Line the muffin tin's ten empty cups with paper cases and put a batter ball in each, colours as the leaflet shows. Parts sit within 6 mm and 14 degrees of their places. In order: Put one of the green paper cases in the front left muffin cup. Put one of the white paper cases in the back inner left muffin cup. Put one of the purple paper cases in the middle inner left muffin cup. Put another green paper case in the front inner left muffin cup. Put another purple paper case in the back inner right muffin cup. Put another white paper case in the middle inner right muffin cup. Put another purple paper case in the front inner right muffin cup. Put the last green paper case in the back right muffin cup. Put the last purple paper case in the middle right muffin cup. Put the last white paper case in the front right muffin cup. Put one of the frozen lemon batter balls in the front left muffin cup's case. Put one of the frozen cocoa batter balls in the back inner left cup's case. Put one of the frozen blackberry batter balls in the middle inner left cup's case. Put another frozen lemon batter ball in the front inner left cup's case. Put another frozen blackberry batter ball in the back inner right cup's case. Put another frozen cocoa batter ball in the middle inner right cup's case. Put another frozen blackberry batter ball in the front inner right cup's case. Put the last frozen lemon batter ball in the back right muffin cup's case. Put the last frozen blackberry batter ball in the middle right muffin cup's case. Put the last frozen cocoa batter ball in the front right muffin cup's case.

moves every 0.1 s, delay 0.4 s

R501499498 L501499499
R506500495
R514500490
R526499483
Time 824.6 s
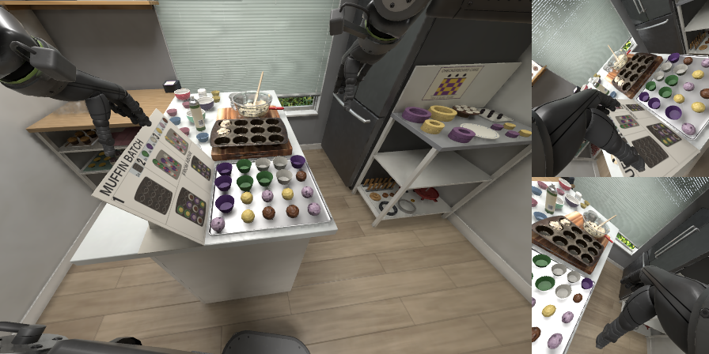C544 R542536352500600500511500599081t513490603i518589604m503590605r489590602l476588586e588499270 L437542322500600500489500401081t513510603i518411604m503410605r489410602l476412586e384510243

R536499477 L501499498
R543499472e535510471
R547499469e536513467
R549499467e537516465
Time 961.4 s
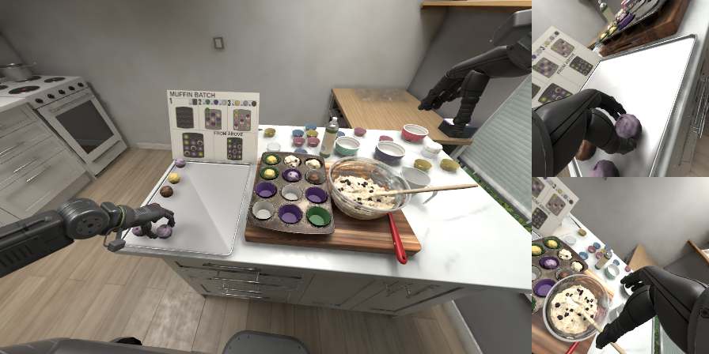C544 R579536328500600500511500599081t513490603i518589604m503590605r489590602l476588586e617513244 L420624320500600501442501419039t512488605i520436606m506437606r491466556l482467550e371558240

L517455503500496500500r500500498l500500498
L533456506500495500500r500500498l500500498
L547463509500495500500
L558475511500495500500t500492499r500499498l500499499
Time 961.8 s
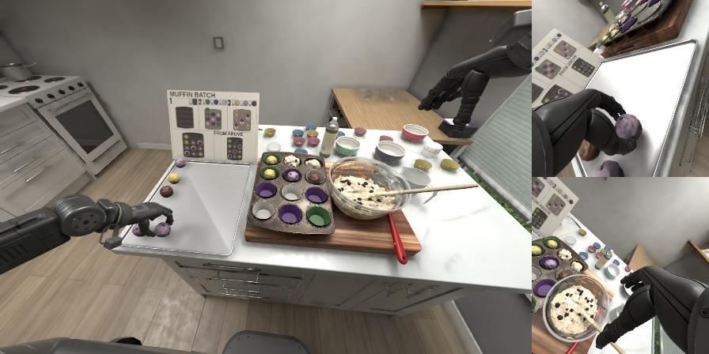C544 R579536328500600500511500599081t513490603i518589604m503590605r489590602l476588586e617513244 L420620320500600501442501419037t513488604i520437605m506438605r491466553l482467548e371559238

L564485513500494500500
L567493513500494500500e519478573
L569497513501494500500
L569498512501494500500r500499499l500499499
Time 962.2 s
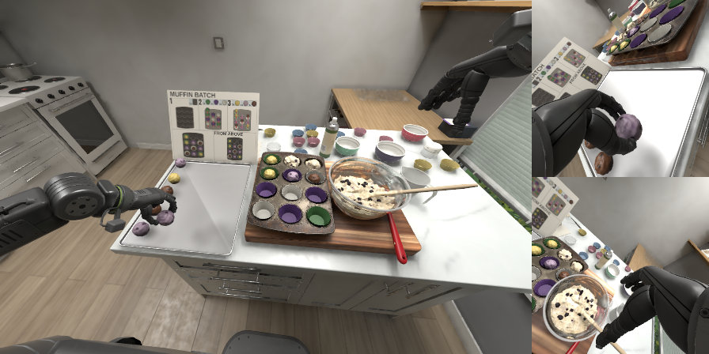C544 R579536328500600500511500599081t513490603i518589604m503590605r489590602l476588586e617513244 L427607322500600500445500416037t513488604i520437605m506438605r492467551l482467546e371557244

L569499512500494499500
L569499512500494499500
L568500513500494499500e559488565
L568500513501495499500e564490558
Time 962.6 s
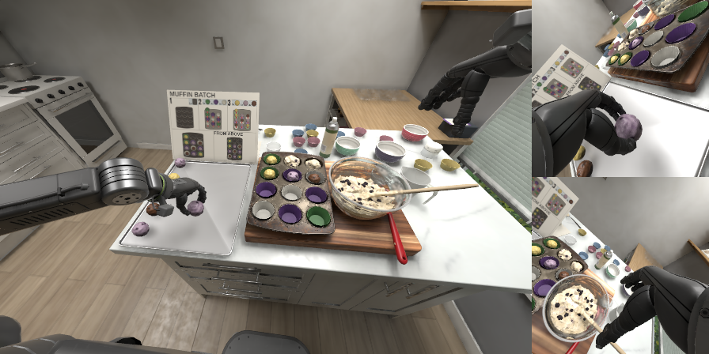C544 R579536328500600500511500599081t513490603i518589604m503590605r489590602l476588586e617513244 L452602327499600500452500412037t513488604i520437605m506438605r492466549l482466545e376550268

L568500513501495499500e566492550
L568500513501494499500e568494543
L568500513500494499500
L568499513500494500500
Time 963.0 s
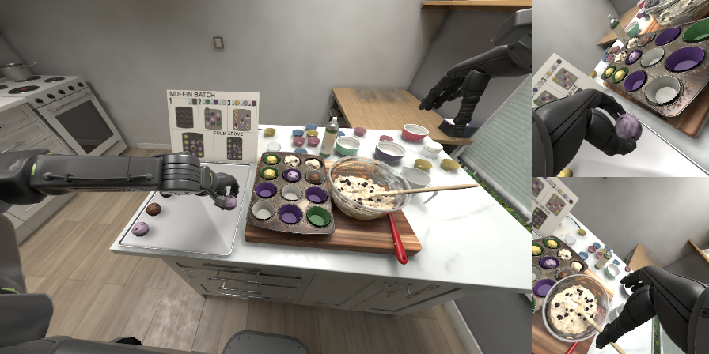C544 R579536328500600500511500599081t513490603i518589604m503590605r489590602l476588586e617513243 L475602332499600500458499409037t513488604i520437605m506438605r492465549l482465544e393544293

L568499513500494500500e576493522
L568500513501494500500e576492515
L567501513501494499500e573497509
L562503512501495499500e567504504
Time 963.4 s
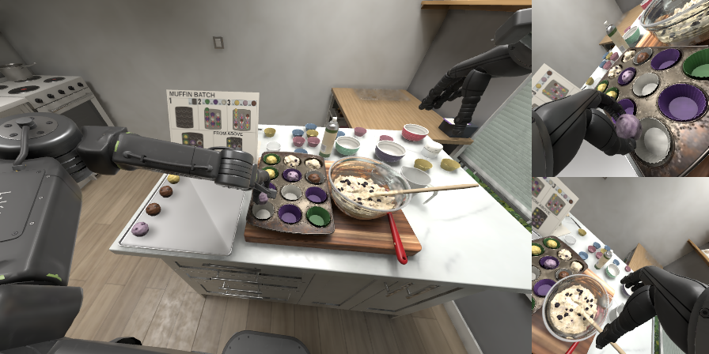C544 R579536328500600500511500599081t513490603i518589604m503590605r489590602l476588586e616513243 L498602337500600500465500407037t512488604i520437605m506438605r492465549l482465544e416541309

L555506511501495499500
L542511509
L530514507501498499500
L516513504
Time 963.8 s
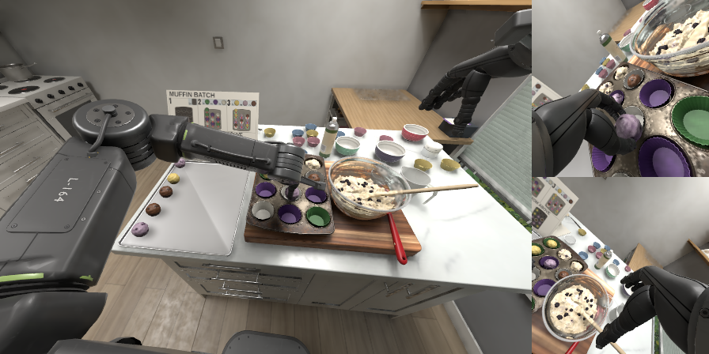C544 R579536328500600500511500599081t513490603i518589604m503590605r489590602l476588586e616513243 L522602341499600499471499404037t512488604i520437605m506438605r492465549l482465544e441539315

L506510502
hold
L499502500
hold
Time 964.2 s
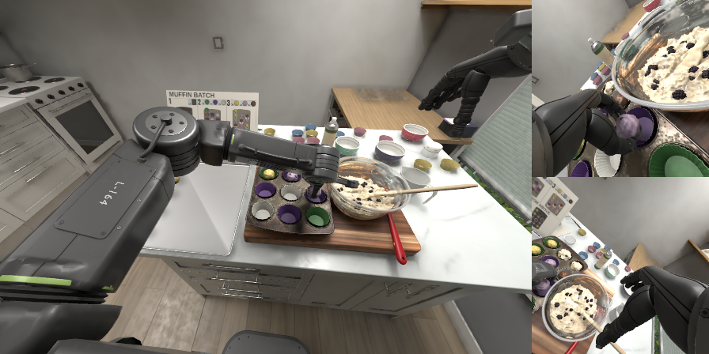C544 R579536328500600500511500599081t513490603i518589604m503590605r489590602l476588586e616513243 L539605345499600500476499403037t512488604i520437605m506438605r492465549l482465544e459543315

hold
hold
hold
L498499499
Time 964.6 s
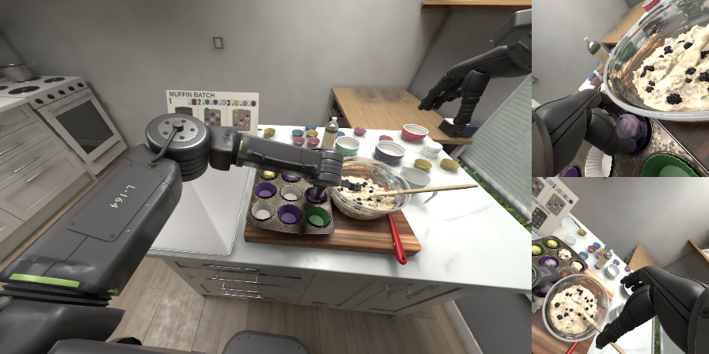C544 R579536328500600500511500599081t513490603i518589604m503590605r489590602l476588586e616513243 L541608345500600500476500403037t512488604i520437605m506438605r492465549l482465544e461545315

L497499499
L497499499
hold
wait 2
L498503500t500496500i500502500m500502500
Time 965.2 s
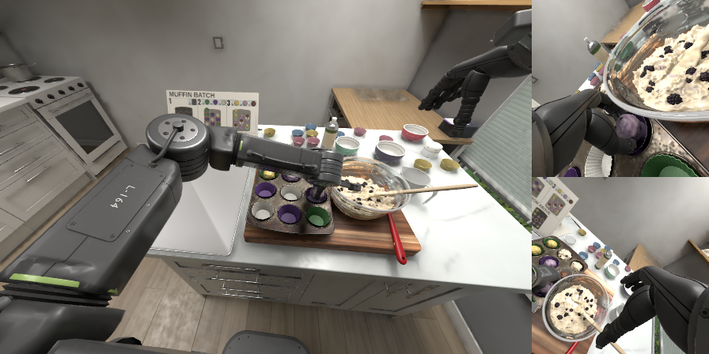C544 R579536328500600500511500599081t513490603i518589604m503590605r489590602l476588586e616513243 L541608345500600500476500403037t512488604i520437605m506438605r492465549l482465544e461545315

L498506501t499500500i500501500m500501500
Lt500501500i500499500m500499500
L499501500t500501500i500498500m500498500
L499496499t500502500i500497500m500497500
L498492499t500505500i500493500m500492500r500500502l500500501
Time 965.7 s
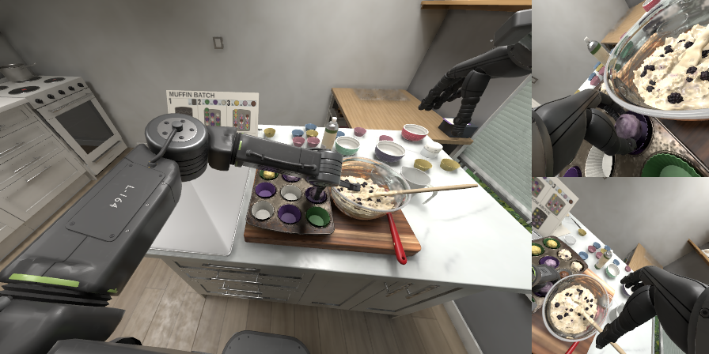C544 R579536328500600500511500599081t513490603i518589604m503590605r489590602l476588586e616513243 L540608346500600500476500403038t512488604i520437605m506438605r492465549l482465544e461546315

L489489500t500510500i500489500m500488500
L478488501500501500500t501514500i500485500m500484500r500502503l501502503e481490502
L462489503500503500500t501510500r500502503l500501503e462487502
L448492505500505500500t500505500r500501503e448488501
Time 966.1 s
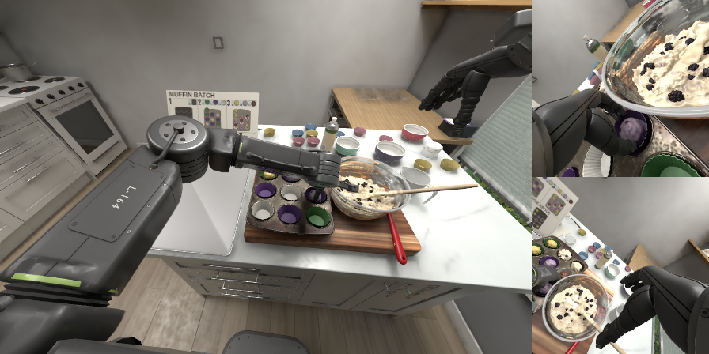C544 R579536328500600500511500599081t513490603i518589604m503590605r489590602l476588586e616513243 L540610346500600500476500403041t512489605i520435606m506436605r492465549l482465544e461546315

L437495506499506500500l500500501
L431497506499507500500r500500502l500500501
L429499506499507500500t500499500l500500501e432498489
L429500506500508500500l500500501e432498483
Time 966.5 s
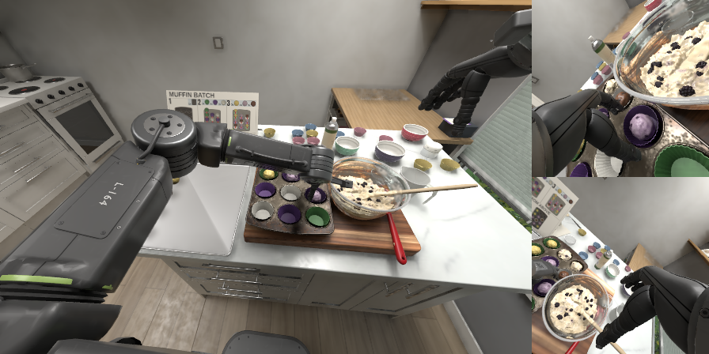C544 R579536328500600500511500599081t513490603i518589604m503590605r489590602l476588586e616513243 L534606347500600500475500403070t513503605i520420606m506420606r492466552l482467547e454543316

L428500506500508500500r500500501l501501502e435499478
L428500506499508500500
L428499506499507501500
L428500506499507501500
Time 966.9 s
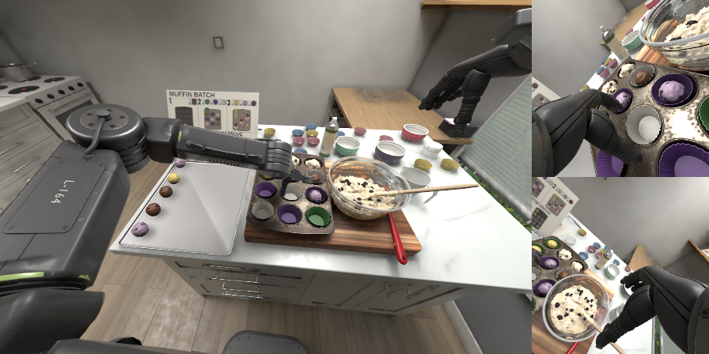C544 R579536328500600500511500599081t513490603i518589604m503590605r489590602l476588586e616513243 L512605349500600500467500406072t512503605i520419606m506418606r492467554l481466548e432541314

L429499506500508500500e449503463
L429499507500508500500e453504461
L429499506500508500500e459505461
L429500506500507500500e465506462
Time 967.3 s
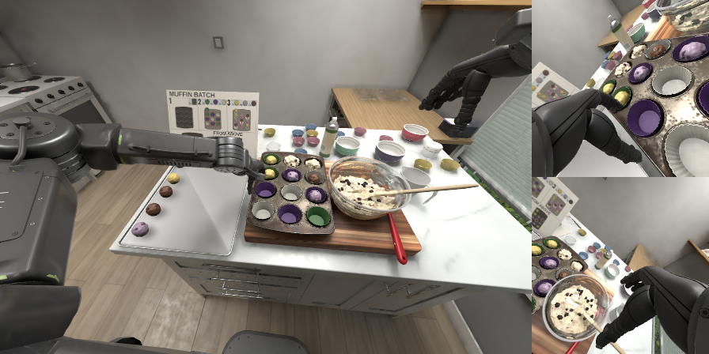C544 R579536328500600500511500599081t513490603i518589604m503590605r489590602l476588586e616513243 L488605352500600500458500409072t513503605i520419606m506418606r492467555l482467550e409541305

L429500507500507500500
L430500507500508500500
L430499507500508501500
L430500506500508501500
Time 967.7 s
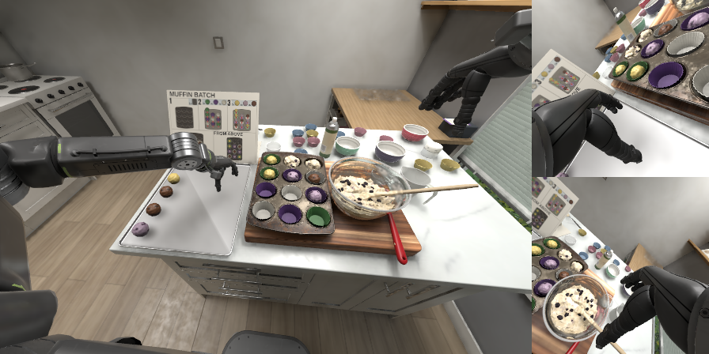C544 R579536328500600500511500599081t513490603i518589604m503590605r489590602l476588586e617514243 L464605354500600500450500413072t513503605i520419606m506418606r492467555l482467550e392543292

L430502506500508501500
L431505506500508501500
L437512506500507500500
L447519505500507500500e500506499
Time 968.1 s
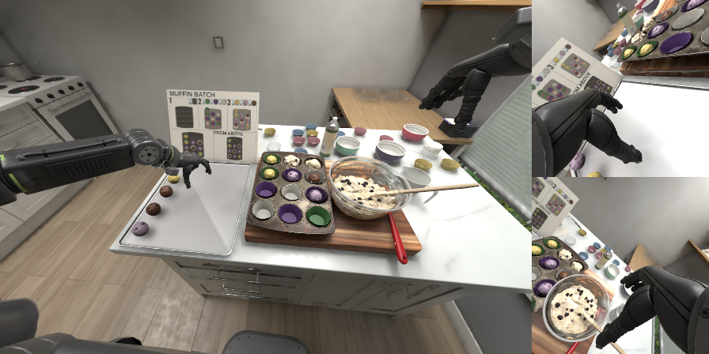C544 R579536328500600500511500599081t513490603i518589604m503590605r489590602l476588586e617513243 L440605357501600500442500418072t513503605i520419606m506418606r492467555l482467550e382546279

L462525503
L477526501501503501500
L490521500
L497513499
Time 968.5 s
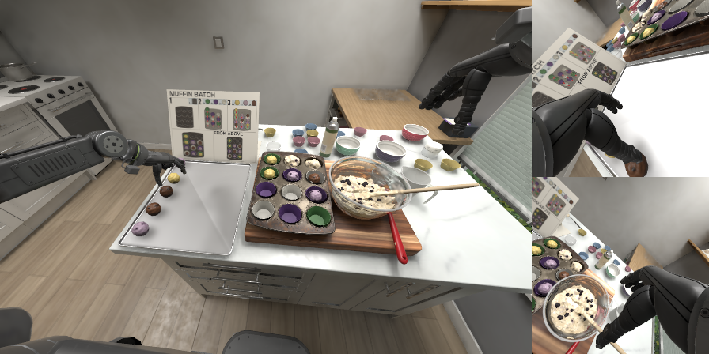C544 R579536328500600500511500599081t513490603i518589604m503590605r489590602l476588586e617513244 L416606359500600499435500424072t513503605i520419606m506418606r492467555l482467550e379550273

L500506499
hold
hold
hold
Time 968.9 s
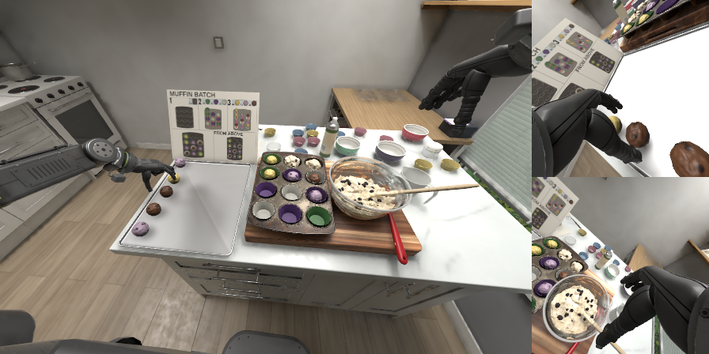C544 R579536328500600500511500599081t513490603i518589604m503590605r489590602l476588586e617513243 L406615360501600500432500427072t513503605i520419606m506418606r492467555l482467550e379552274

hold
hold
L501499499
L502499499
hold
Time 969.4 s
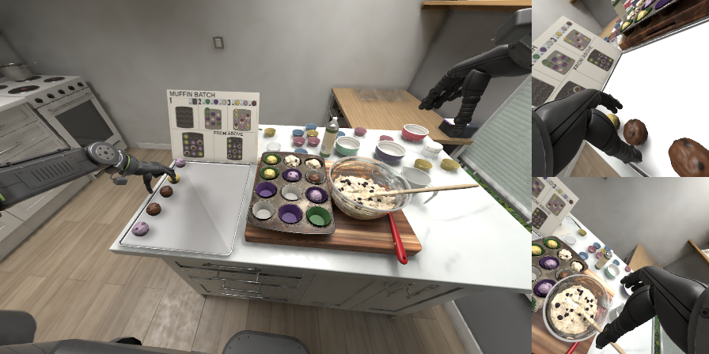C544 R579536328500600500511500599081t513490603i518589604m503590605r489590602l476588586e617513243 L406617361500600500432500427072t513503605i520419606m506418606r492467555l482467550e379553274

L502499498
hold
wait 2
L498510499t500496500i500503500m500504500
L496520499t500491500i500509500m500509500
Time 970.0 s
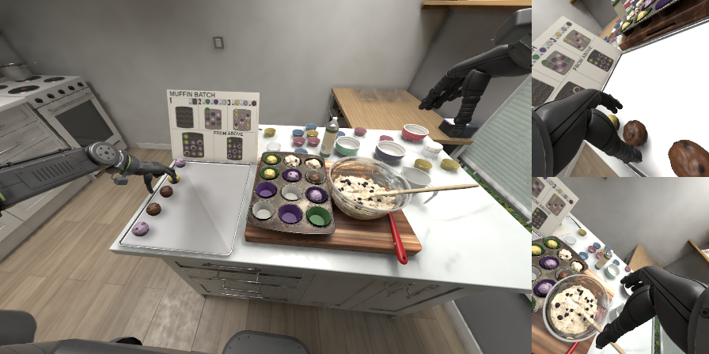C544 R579536328500600500511500599081t513490603i518589604m503590605r489590602l476588586e617513243 L406617360500600500432500427072t513503605i520419606m506418606r492467555l482467550e379553275

L497521499t500489500i500511500m500512500
L498514499t500490500i500510500m500512500
L500506499t500490500i500510500m500512500
L500502499t500490500i500511500m500508500
Lt500492500i500505500m500506500
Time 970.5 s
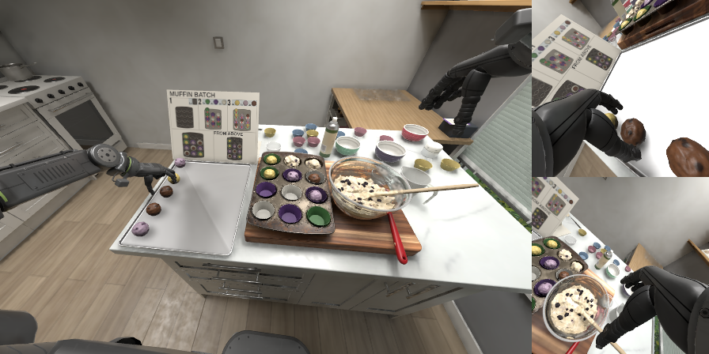C544 R579536328500600500511500599081t513490603i518589604m503590605r489590602l476588586e617513244 L405620360500600500432500427064t513499605i520422606m506422606r492467555l482467550e379553275

L500499499t500501499i500501499m500502499
L500497499t501496499i500503499m500503499r500499499l500500499
L500493499t501493499i499504499m500504499r500500497l500500498
L501484499t501491499i499504500
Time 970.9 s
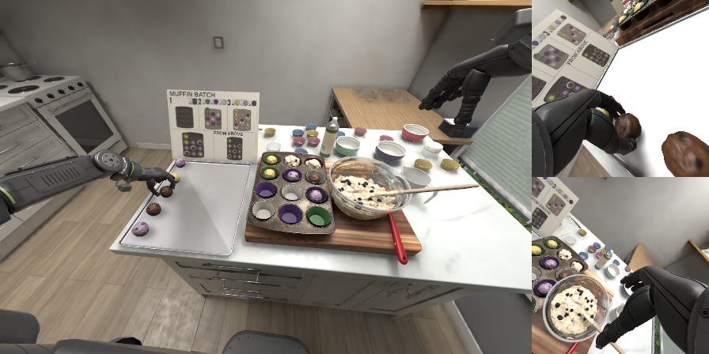C544 R579536328500600500511500599081t513490603i518589604m503590605r489590602l476588586e617513243 L405624360500600500432500427039t513487605i520435606m506436606r492467555l482467550e380555276

L502475498i499505500m500504499l501500498
L508464498t500493499i500504500r500500498l501499498
L515457497t500495499r500500498e499486496
L530456496r500499498
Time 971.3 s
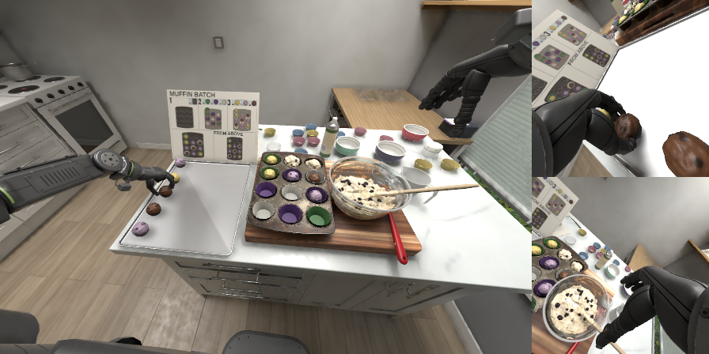C544 R579536328500600500511500599081t513490603i518589604m503590605r489590602l476588586e617513243 L405623360500600500432500427038t513487605i520437605m506437605r492466554l482467549e380554276

L543462495t500493499l500499499
L554473493
L561483493500501500500t500491499r500499499l500500499
L564491492r500499498l500500499
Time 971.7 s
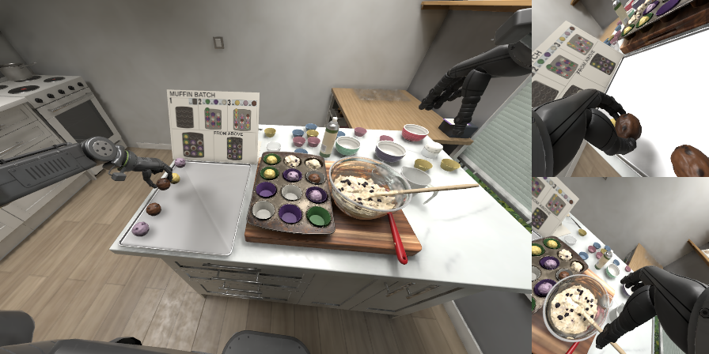C544 R579536328500600500511500599081t513490603i518589604m503590605r489590602l476588586e617513243 L408611360500600500432500427038t513488604i520437606m506438605r492467551l483467546e379552273

L565496492e514490523
L565498491i499504499l500499499e516487524
L565499491
L566499491
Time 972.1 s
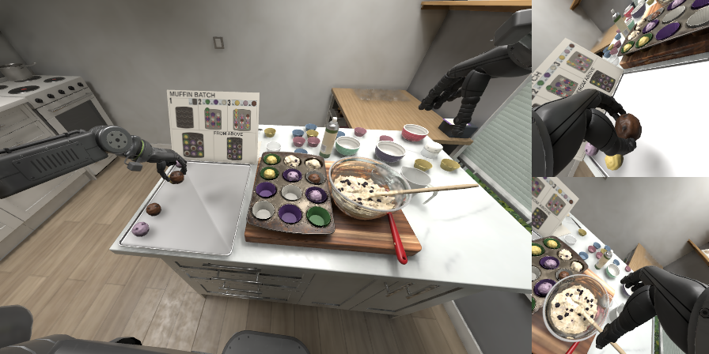C544 R579536328500600500511500599081t513490603i518589604m503590605r489590602l476588586e617513244 L426602359499600500432500427037t513487604i520437606m506438605r492465550l482466545e379548275

L566499491
L565499492e531487533
L565499492
L565499491
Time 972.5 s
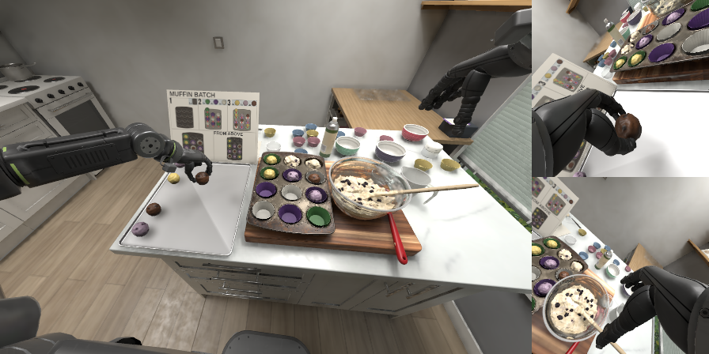C544 R579536328500600500511500599081t513490603i518589604m503590605r489590602l476588586e617513243 L449601356499600500431499427037t513487604i520437605m506438605r492465549l482465544e384544283

L565500491
L565500491e544494531
L565499492e547494529
L565499492e551495527
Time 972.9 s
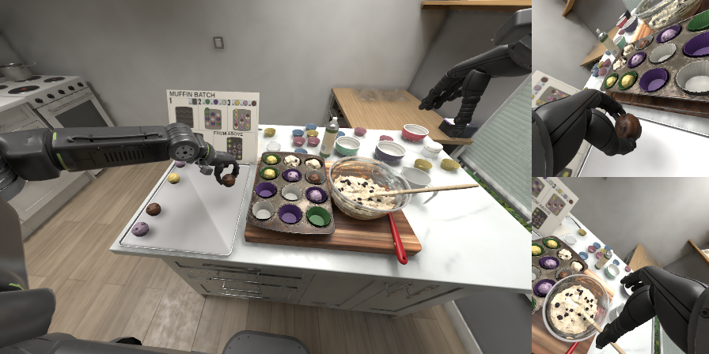C544 R579536328500600500511500599081t513490603i518589604m503590605r489590602l476588586e617513243 L471602354499600500431499427037t513487604i520437605m506438605r492465549l482465544e394540294

L564501492e552498524
L560504492e552502521
L553507493e548505517
L541510494
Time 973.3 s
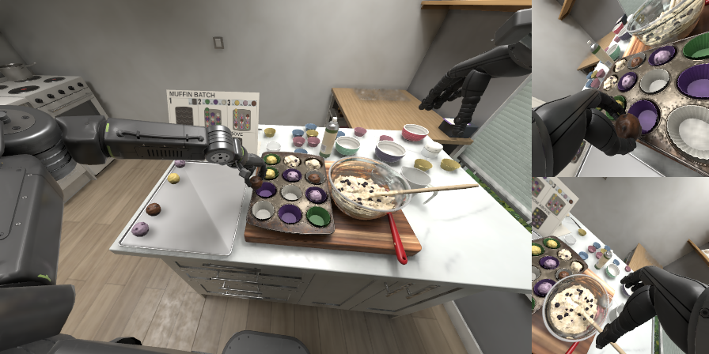C544 R579536328500600500511500599081t513490603i518589604m503590605r489590602l476588586e616513243 L494602351499600500431499427037t513487604i520437605m506438605r492465549l482465544e409537304

L529513496
L516512497
L506509498
L501505499t500494500i500503500
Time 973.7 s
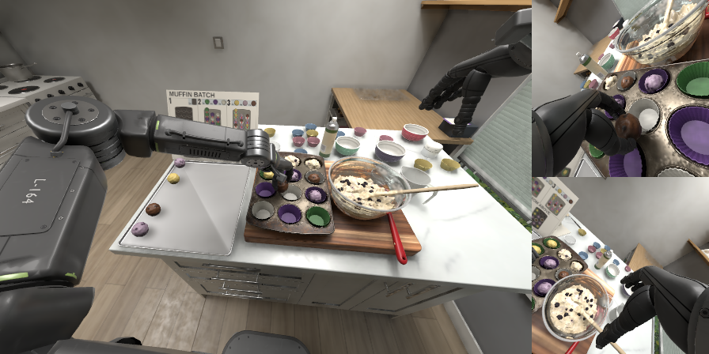C544 R579536328500600500511500599081t513490603i518589604m503590605r489590602l476588586e616513243 L514603349499600500431499427037t513487604i520437605m506438605r492465549l482465544e426537312

Ll500501501
Lr499500501
L499499499500501500500m500503499
hold
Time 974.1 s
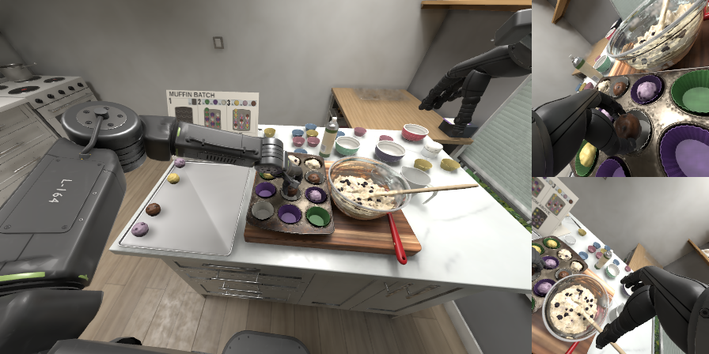C544 R579536328500600500511500599081t513490603i518589604m503590605r489590602l476588586e616513243 L520608348499600500431500427037t513487604i520437605m506438605r492465549l482465544e434540314

L498499499
hold
L498502499t500497500i500501500m500501500
L498505499t500501500i500501500m500501500
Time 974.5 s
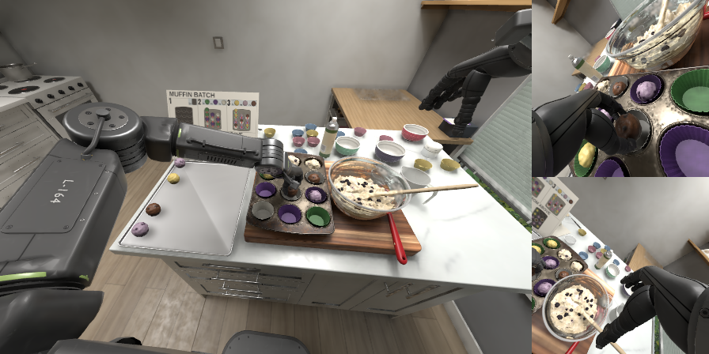C544 R579536328500600500511500599081t513490603i518589604m503590605r489590602l476588586e616513243 L520608348500600500431500428037t513488605i520437606m506438605r491465549l482466545e434540314

L499506500i500499500m500499500
Lt500501500i500498500m500498500
L499499499t500503500i500494500m500494500r500500501l500500501
L499494499t500508500i500490500m500489500r500501502l501501502
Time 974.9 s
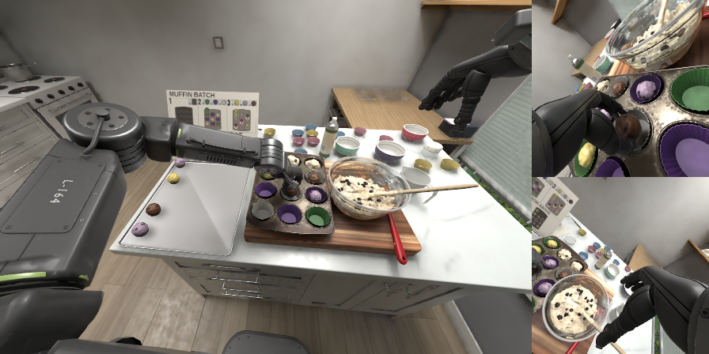C544 R579536328500600500511500599081t513490603i518589604m503590605r489590602l476588586e616513243 L520608348500600500431500428038t513488605i520437606m506438605r491465550l482466545e434541314

L493490498t500514500i500486500m500485500r500502503l501501503
L484488496t500512500i500487500m500486500r500502503l501501503
L470489492e473491492
L456491489500501500500r500500502e460491487
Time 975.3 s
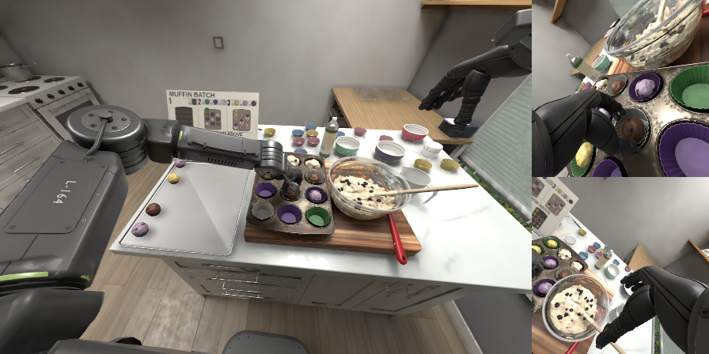C544 R579536328500600500511500599081t513490603i518589604m503590605r489590602l476588586e616513243 L520609349499600500431500428044t512490605i520433606m506434605r491465550l482466546e434542315

L444494486l500500501e449493481
L436497485500502500500l500500501e442497475
L431499484499502500500t500499500r500499501e440500469
L430499483499502500500e440502463
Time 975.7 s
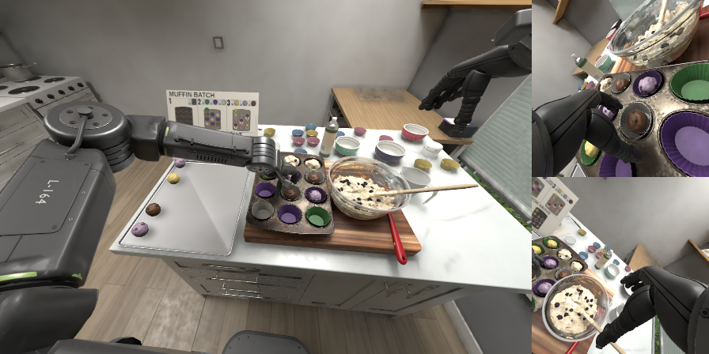C544 R579536328500600500511500599081t513490603i518589604m503590605r489590602l476588586e616513243 L514606347500600500431500428072t512503605i520418606m506419605r491467553l482467549e429539313

L430500483499502500500e440505457
L430500483499502500500e445508453
L430500483499502501500e449511449
L430500483500502501500e451514443
